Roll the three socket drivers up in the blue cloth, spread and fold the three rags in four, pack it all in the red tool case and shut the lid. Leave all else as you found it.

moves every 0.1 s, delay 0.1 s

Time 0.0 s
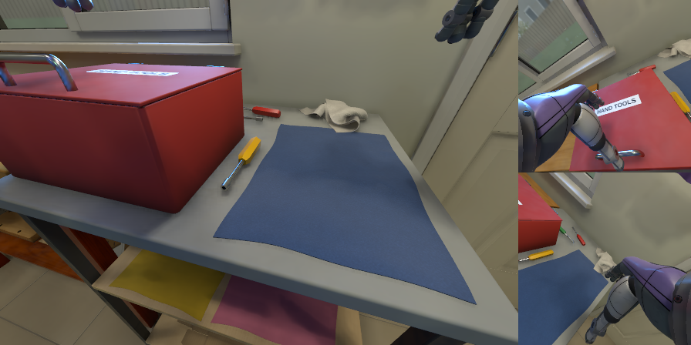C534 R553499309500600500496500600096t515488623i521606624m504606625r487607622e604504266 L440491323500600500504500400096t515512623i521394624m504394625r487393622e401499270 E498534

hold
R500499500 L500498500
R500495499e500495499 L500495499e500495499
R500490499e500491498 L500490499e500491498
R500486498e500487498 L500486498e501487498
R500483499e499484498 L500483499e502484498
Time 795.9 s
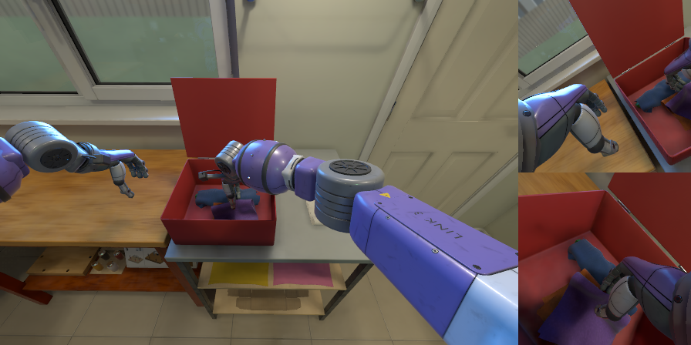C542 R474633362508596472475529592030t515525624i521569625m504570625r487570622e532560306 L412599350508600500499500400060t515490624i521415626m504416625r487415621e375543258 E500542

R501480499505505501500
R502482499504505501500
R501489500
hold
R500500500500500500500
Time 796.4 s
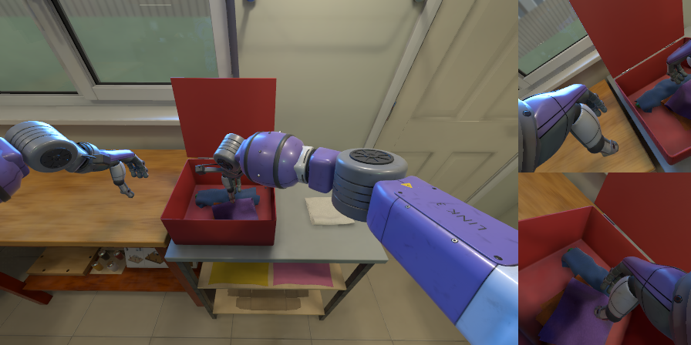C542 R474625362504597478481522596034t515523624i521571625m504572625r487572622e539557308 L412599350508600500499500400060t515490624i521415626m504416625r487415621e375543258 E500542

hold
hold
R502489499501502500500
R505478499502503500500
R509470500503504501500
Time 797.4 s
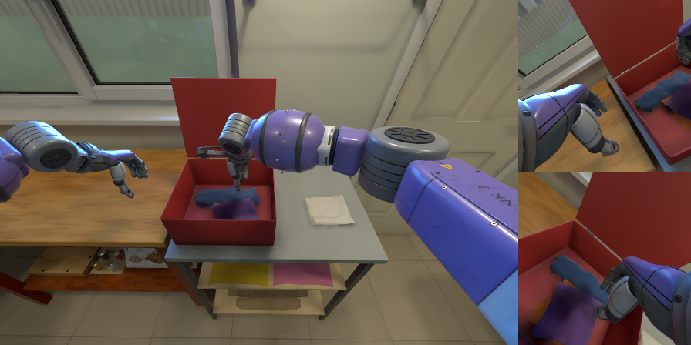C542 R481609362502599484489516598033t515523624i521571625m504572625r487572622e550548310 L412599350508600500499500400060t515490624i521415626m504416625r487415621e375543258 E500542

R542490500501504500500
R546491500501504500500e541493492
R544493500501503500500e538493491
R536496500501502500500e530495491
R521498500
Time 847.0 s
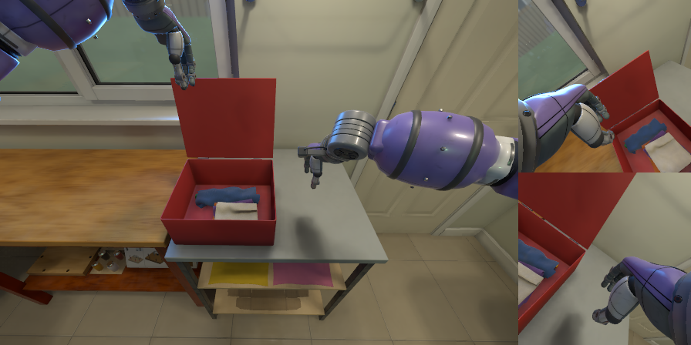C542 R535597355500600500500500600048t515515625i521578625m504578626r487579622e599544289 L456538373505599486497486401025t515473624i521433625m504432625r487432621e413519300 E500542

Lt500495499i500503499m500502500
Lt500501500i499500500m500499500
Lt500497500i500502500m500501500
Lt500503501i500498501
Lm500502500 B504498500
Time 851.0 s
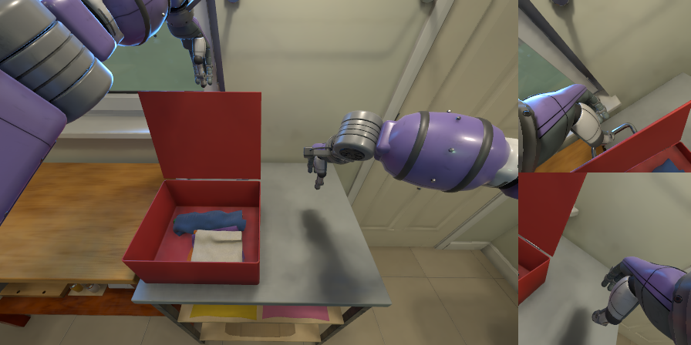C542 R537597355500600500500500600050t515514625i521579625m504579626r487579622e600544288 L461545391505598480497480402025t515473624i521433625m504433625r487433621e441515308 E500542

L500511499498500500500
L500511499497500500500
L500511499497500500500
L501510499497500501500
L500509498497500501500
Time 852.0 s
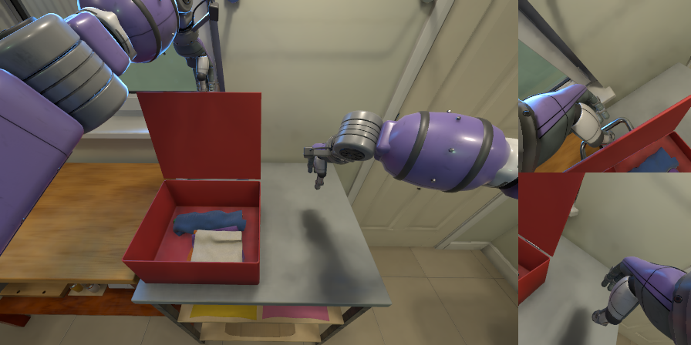C542 R537597355500600500500500600050t515514625i521579625m504579626r487579622e600544288 L461554389504596471497471404025t515473624i521433625m504433625r487433621e444519309 E500542

L500504492
L500504491
L500504490
L500502491
L500502492
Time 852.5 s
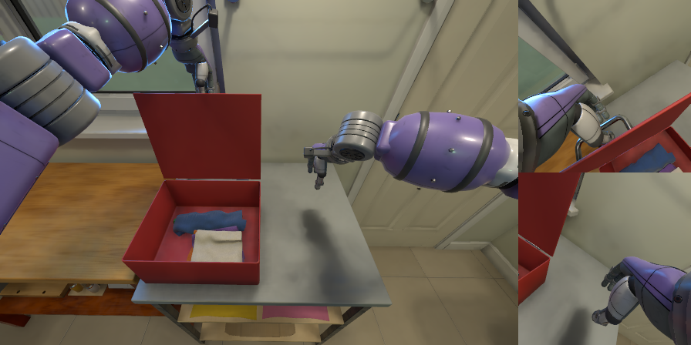C542 R537597355500600500500500600050t515514625i521579625m504579626r487579622e600544288 L461556384504596471497471404025t515473624i521433625m504433625r487433621e433524308 E500542

hold
Lt501501500
hold
hold
L500499499t500499500i500502500m500501500r500504500
L500499498t500494499i500503500r500506500e497496499
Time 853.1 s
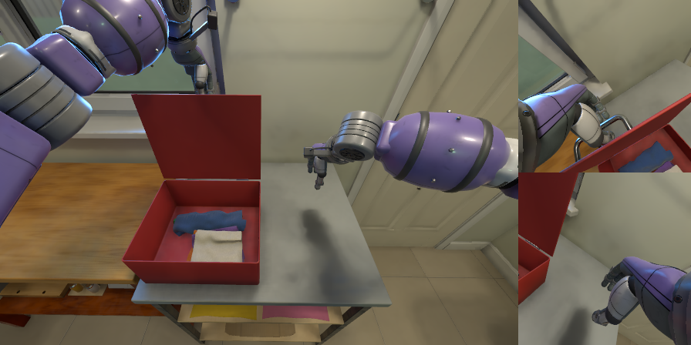C542 R537597355500600500500500600050t515514625i521579625m504579626r487579622e600544288 L461557383504596471497471404025t515473624i521433625m504433625r487433621e430525308 E500542

L500499497t501486496i500507498m500503499
L500499497t501485496i500508498m500504499r500503500
L500500498t502482494i500510497m500506498r500502500
L500500499t499505503i500500502m500503501r500504500
L500500499t499513504i500498502m500502501r500505500
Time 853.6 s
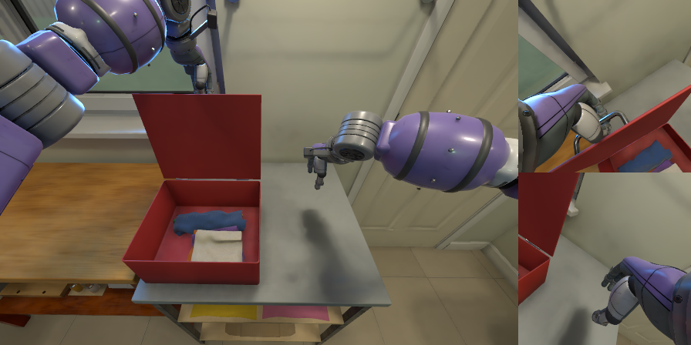C542 R537597355500600500500500600050t515514625i521579625m504579626r487579622e600544288 L462556382504596471497471404000t516456620i521444623m504439624r487439621e428524307 E500542

Li500499502m500502502r500505500
Li500504500m500504500r500505500
Li500505500m500505500r500505500
Li500505500m500505500r500504500
Li500505500m500505500r500503500
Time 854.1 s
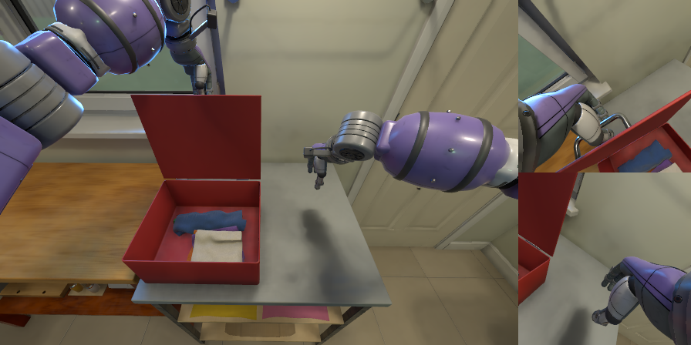C542 R537597355500600500500500600050t515514625i521579625m504579626r487579622e600544288 L462556381504596471497471404011t515470624i521445625m504444625r487447622e428524307 E500542

L500500499i500504500m500505500
L500499496t500491498i500504498m500502499
L500498492501500500500t501481495i499509496m500503498
L499498487502500500500t503473491i499513494m500505497
L499499484502500500500r500504500
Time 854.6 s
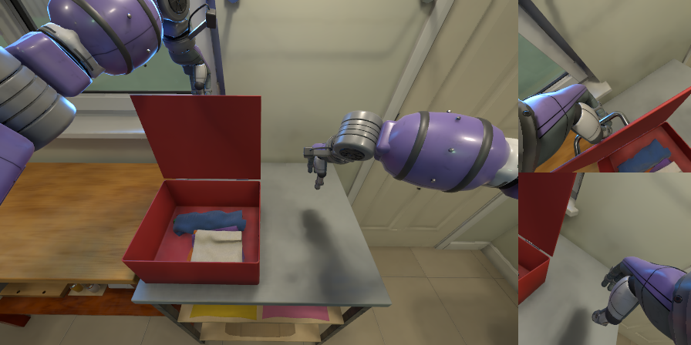C542 R537597355500600500500500600050t515514625i521579625m504579626r487579622e600544288 L462556379504596472497472404000t515461622i521451624m504449624r487449622e426525307 E500542

L500499483t503483493m500504498
L500499481
L500499480500500500500t503483492i497514494m501505498
L500499478
L500500476
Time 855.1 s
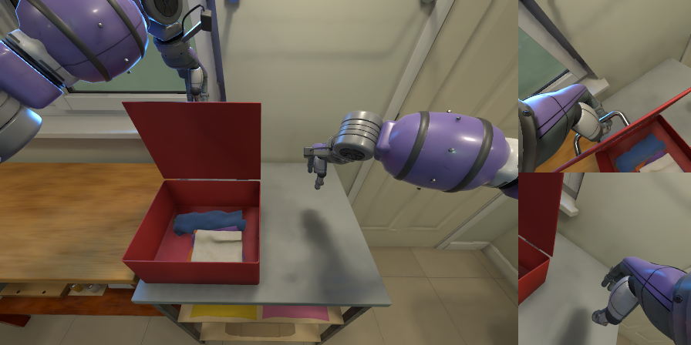C542 R537597355500600500500500600050t515514625i521579625m504579626r487579622e600544288 L461555370504596474497474403000t514457622i519450625m504452623r487453622e416527303 E500542

L499502475t504482492i502517493
L499503474
L500504474m500505498
L500505474e483502489
L500505474t503481492
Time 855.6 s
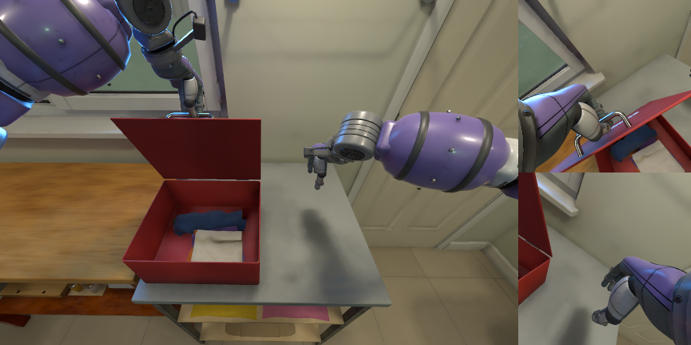C542 R537597355500600500500500600050t515514625i521579625m504579626r487579622e600544288 L461557356504596474498474403000t515458622i523451625m504453623r487453622e407530298 E500542

L500506475
L500508476
L500509476
L500510476
L500511477
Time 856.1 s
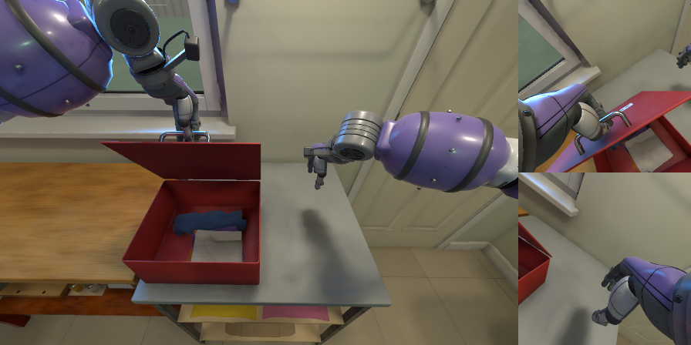C542 R537597355500600500500500600050t515514625i521579625m504579626r487579622e600544288 L461561343504596474497474403000t515457622i523451625m504453623r487453622e399532293 E500542

L500512477
L500513478
L500514478m501505498
L500515479498500500500i496516493
L500516480497500500500
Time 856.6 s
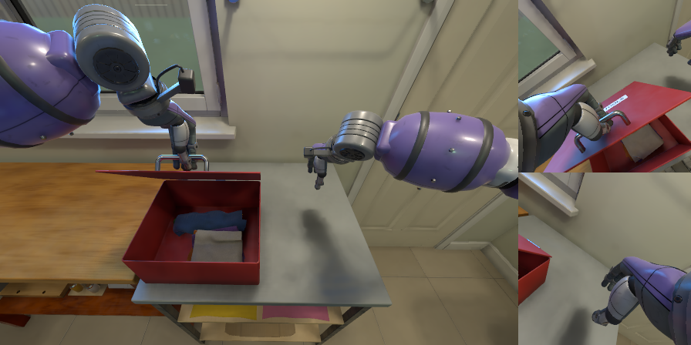C542 R537597355500600500500500600050t515514625i521579625m504579626r487579622e600544288 L461569331504596474497474404000t515457622i523451625m504453624r487453622e393536288 E500542

L500517480t504480491i496517492
L500518480498501500500e492504491
L500518482498501500500m500505497
L500517484498500500500
L500517486497500500500
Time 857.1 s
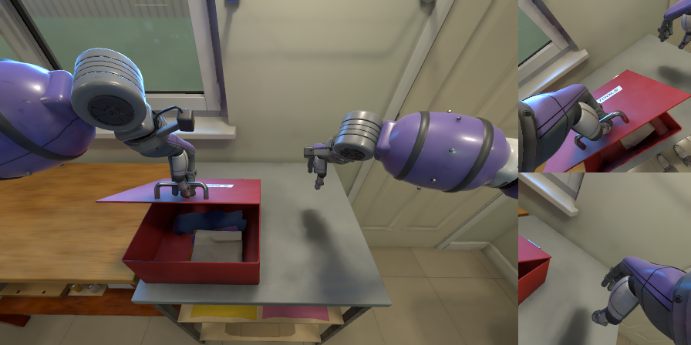C542 R537597355500600500500500600050t515514625i521579625m504579626r487579622e600544288 L461578321504595470497470405000t515458623i522451625m505454624r487453622e389539283 E500542

L500515488497500500500
L500514490497500500500
L500512492
L500509493498500500500
L500507495
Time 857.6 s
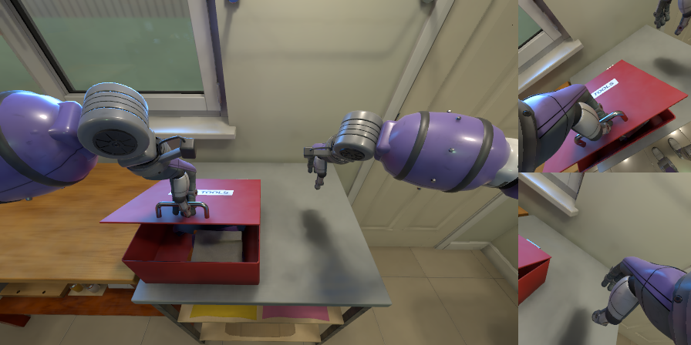C542 R537597355500600500500500600050t515514625i521579625m504579626r487579622e600544288 L461586316504594466497466406000t515458623i522451625m504454624r487453622e388542281 E500542

hold
hold
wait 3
L500498500
hold
hold
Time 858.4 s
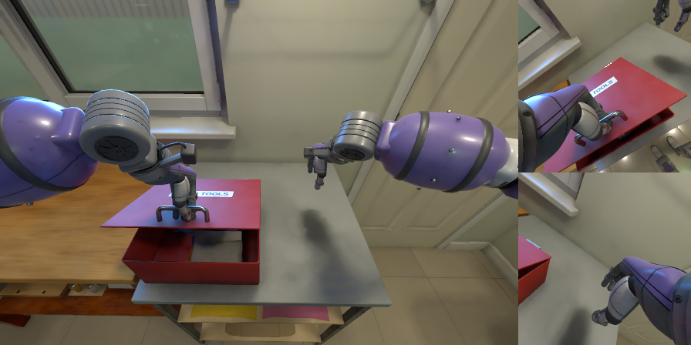C542 R537597355500600500500500600050t515514625i521579625m504579626r487579622e600544288 L460587315504594465498465406000t515458623i522451625m504454624r487453622e388543281 E500542

hold
L500504497499501500500
L500509494498501500500
L500514492497500500500
L500515492
L500517492498500500500
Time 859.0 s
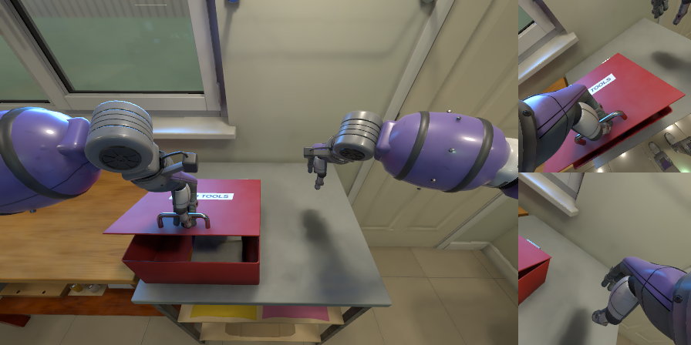C542 R537597355500600500500500600050t515514625i521579625m504579626r487579622e600544288 L460591313504593462497462407000t515458623i522451625m504454624r487453622e387544280 E500542

L500518492498500500500
L500518493
L500518494499500500500
L500518494
L500516495
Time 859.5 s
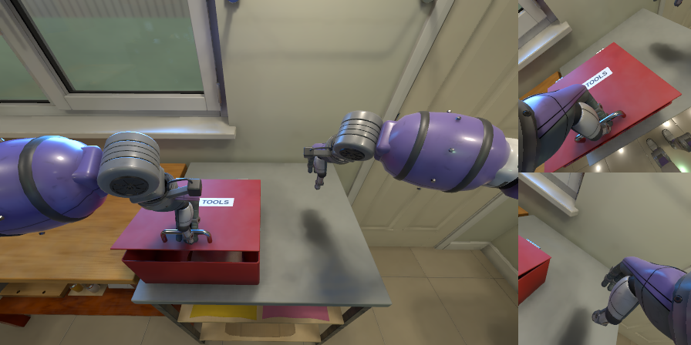C542 R537597355500600500500500600050t515514625i521579625m504579626r487579622e600544288 L460601309504592460498460408000t515458623i522451625m504454624r487453622e387549278 E500542

L500513497
L500511497
L500509498499500500500
L500507498
L500506499i497517492
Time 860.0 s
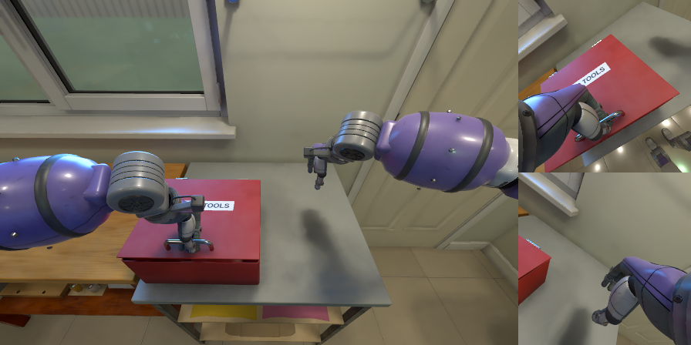C542 R537597355500600500500500600050t515514625i521579625m504579626r487579622e600544288 L460607307504591459498460409000t515458623i522451625m504454624r487453622e387552277 E500542

L500505499
L500503499
L500502499
hold
hold
